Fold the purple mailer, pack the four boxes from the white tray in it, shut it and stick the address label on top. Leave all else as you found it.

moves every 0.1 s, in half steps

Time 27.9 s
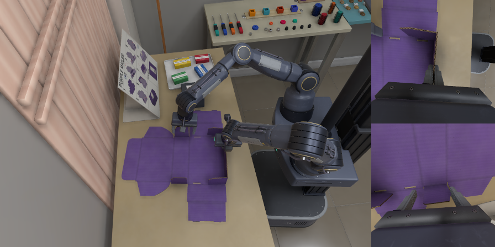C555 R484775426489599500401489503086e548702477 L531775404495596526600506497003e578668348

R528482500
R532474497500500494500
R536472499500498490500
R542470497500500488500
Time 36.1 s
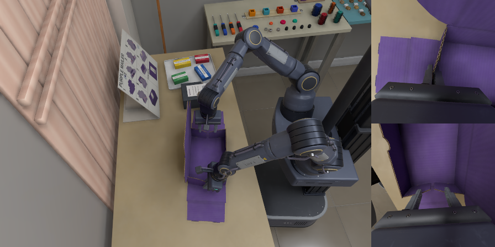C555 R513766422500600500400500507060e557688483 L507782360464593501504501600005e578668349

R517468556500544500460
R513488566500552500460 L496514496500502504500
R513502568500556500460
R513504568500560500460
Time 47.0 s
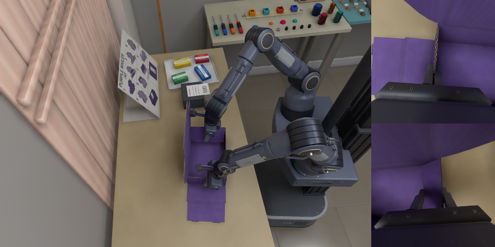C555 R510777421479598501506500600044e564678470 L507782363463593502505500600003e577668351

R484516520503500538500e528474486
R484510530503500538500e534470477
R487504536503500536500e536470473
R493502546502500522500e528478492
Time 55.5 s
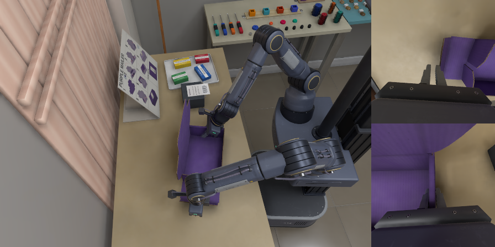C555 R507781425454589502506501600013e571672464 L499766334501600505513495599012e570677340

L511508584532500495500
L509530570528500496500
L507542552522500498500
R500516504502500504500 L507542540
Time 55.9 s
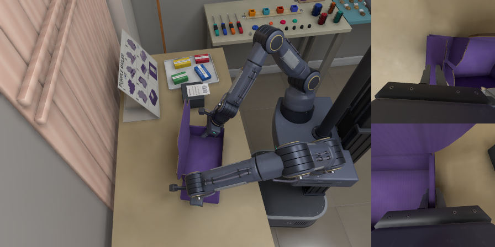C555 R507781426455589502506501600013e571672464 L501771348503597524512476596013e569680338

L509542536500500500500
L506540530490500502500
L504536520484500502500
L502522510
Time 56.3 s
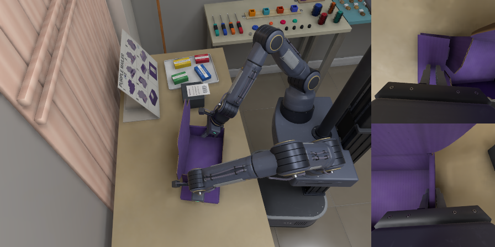C555 R507781426455589502506501600013e571672464 L502779354502598519512481597013e567680341

L502506502
L500476484504500500500
L497452466510500498500
L493460444
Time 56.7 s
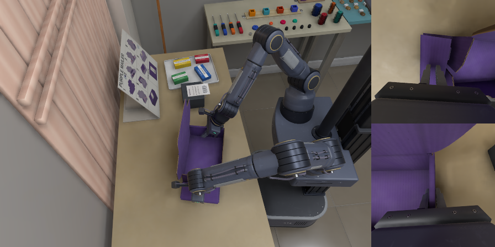C555 R507781426455589502506501600013e571672464 L501776350503598521512479597013e568680340

L493486434500500500500
L495522446486500502500
L497548466470500504500
L498550488464500505500
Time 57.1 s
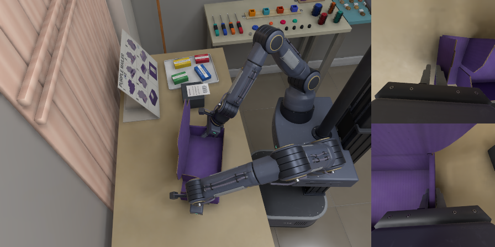C555 R507781426455589502506501600013e571672464 L500779339502599512512488598013e567682339

L500538500462500505500
L502518508468500505500
L502504512480500504500
L502494510504500500500
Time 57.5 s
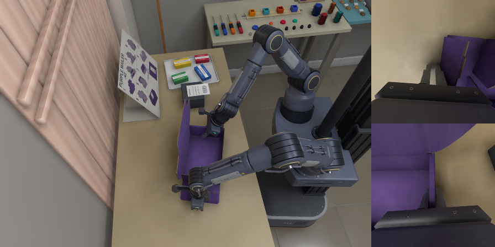C555 R507781426455589502506501600013e571672464 L500784339499600490512510599012e564680347

L502488512528502496500
L502476516540500495500
L504466522542500495500
L504462530542500495500
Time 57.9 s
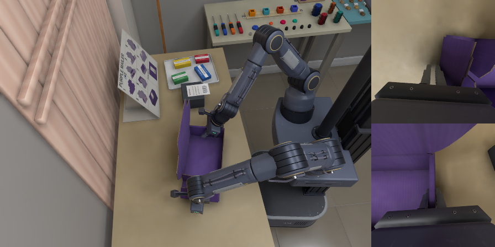C555 R507781425455589502506501600013e571672464 L500780340501599512512488598010e567682339

L507462538544502495500
L507466544544502495500
L507472548544500493500
L507478552544500493500
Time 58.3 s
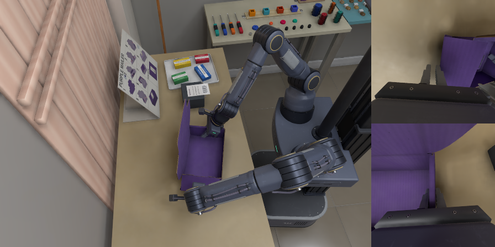C555 R507781426455589502506501600013e571672464 L501773347505591541512459590012e568685332

L507480542544500495500
L505482536542500495500
L504488530538500495500
L504492520526500498500
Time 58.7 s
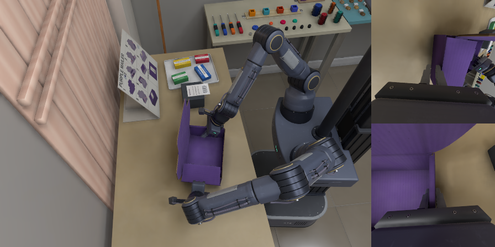C555 R507781426455589502506501600013e571672464 L502769354509575566510434574012e567692326

L502496508
hold
hold
L502488508502500500532
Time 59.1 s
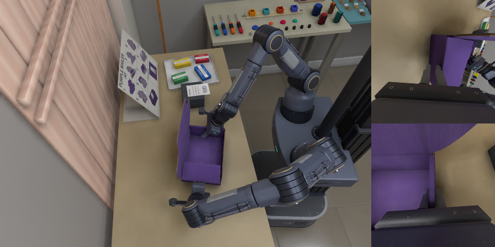C555 R507781426455589502506501600013e571672464 L502769355509572569509430571012e567693325

L504480514
L504480516502500500500
L502486514
L502488516
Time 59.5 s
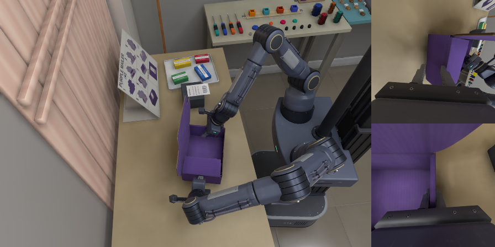C555 R507781426454589501505501600012e571672464 L502766357509571570509430570039e567691326

L502488516
hold
hold
hold
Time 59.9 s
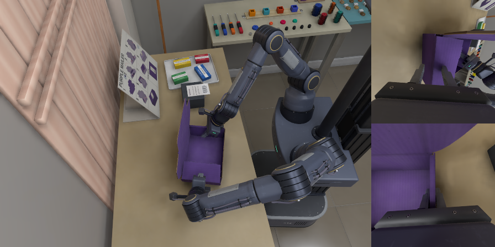C555 R507781426455589502506500600012e571672463 L502765359509571570509429570044e568690326

R502500502500500500500 L502498502
hold
hold
R500500500 L502498502
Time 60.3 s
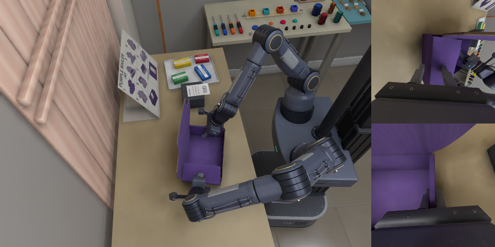C555 R507781426456590503506500600012e571672464 L502764359509571570509429570044e568690326

hold
hold
R500510502500506506500 L502500506
R500518504500512510500 L504500510
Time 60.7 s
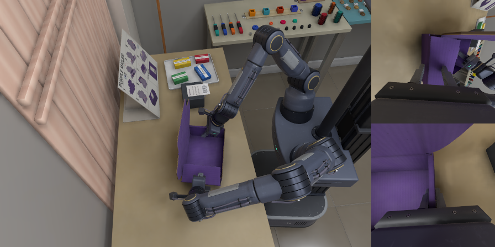C555 R507781426454589504509500600012e571672463 L502764360509571570509429570044e568690326

R500520504 L504496518
R502520504500504504500 L504494528
R502520504 L505496532496500500500
L507500532490500500500
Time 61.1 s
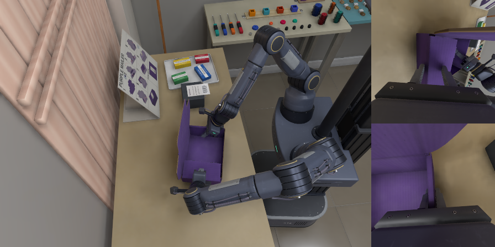C555 R507781426454589503511502599012e571672462 L503764364509572569509430571044e568688328

L506504526480500502500
L504506518470500504500
L502508512462500505500
L502508508460500505500
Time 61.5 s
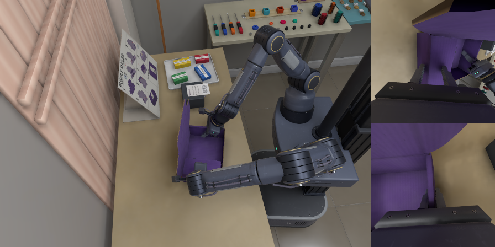C555 R507781426454589503511502599012e571672462 L504766368507586550511449586044e570681335

L502512506460500505500
L502516506460500505500
L500520504460500505500
L500522504460500507500
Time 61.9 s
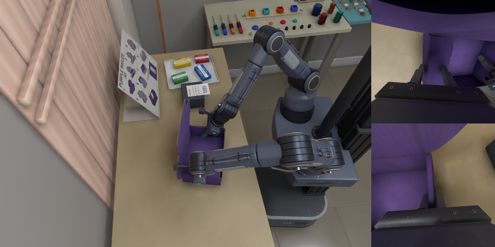C555 R507781426454589503511502599012e571672462 L504769369503597523512477596044e570676344

L502524502462500505500
L502520502466500505500
L498520502476500510500
L494518502488500518500
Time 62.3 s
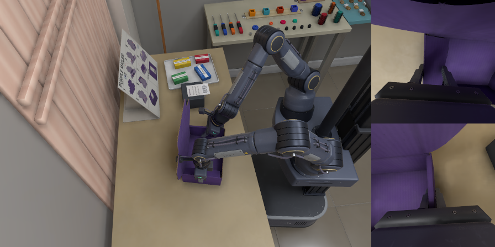C555 R507781426454589503511502599012e571672462 L503774369497600502513498599045e569673353

L488518500496500528497
L484518496503500534496
L484518490505500538509
L482516482505498538500
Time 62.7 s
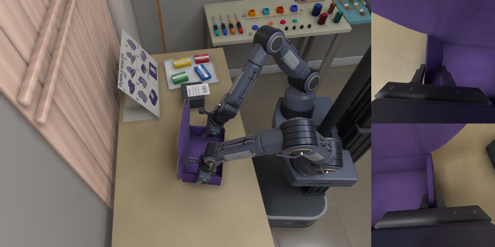C555 R507781426454589503511502599012e571672462 L500778368472596504513500599041e573670352

L480510474505500538500
L479506466505500536500
L481502458502498524500
L487500452
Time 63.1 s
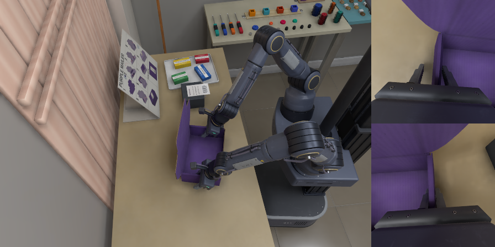C555 R507781425455589503512502599012e571672462 L497779364454589508514498599047e576669349

L489498460
R502498502500500500500 L502498504500500500500
L502498510500500502506
hold
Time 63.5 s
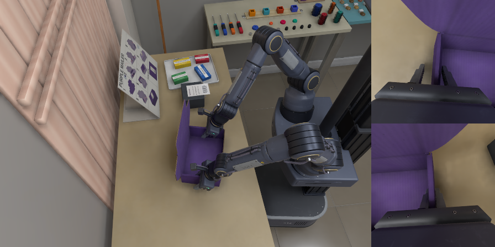C555 R507781425456590504512502599011e571673463 L498780363454589508514498599044e576670348

hold
L500498498
L500498496
L496496488496500500500
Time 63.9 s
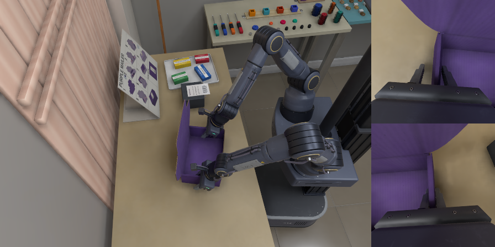C555 R507781425455589504512502599011e571672462 L498779363454589508514498599044e576669348

L492496478494498502500
L492500480
L494506486
L496512488
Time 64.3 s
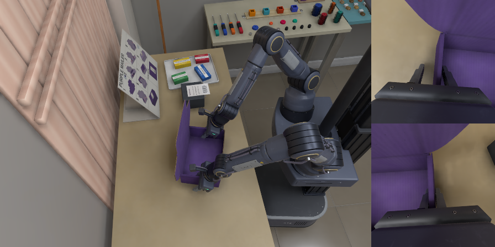C555 R507781424455589504512502599013e571672462 L497780362455589507514500599045e576670348

R502502508 L498518490
L498522490
L498528490
L498532490
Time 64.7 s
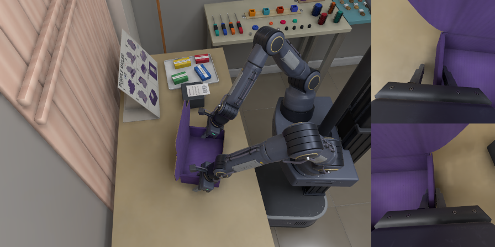C555 R507781424455589504512502599013e571673461 L497780362454589506513500599044e575670348

L498534490
L498532494
L498528496
L498522496
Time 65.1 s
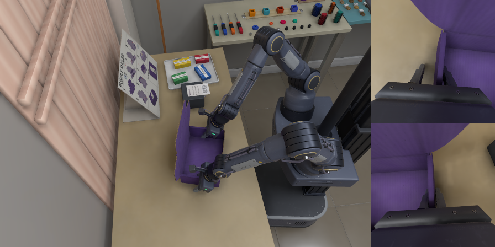C555 R507781424455589504512502599013e571673462 L497781361455589505512500599044e574671349

L498516494
hold
hold
hold
R502506508500502502507 L488502488500504504500
